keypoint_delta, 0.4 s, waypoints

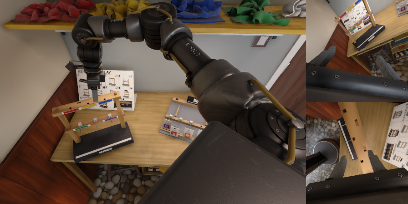R -263 464 502, -18 98 -5, -29 0 96, 57. L -303 558 28, -12 30 95, 71 69 -13, 110. Base. Head -45 46. Camera 825, 0 72 70, 100 0 0

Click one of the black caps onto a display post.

R623509488476501510532503516 L501500500500499501501499501 B500500500 E500500
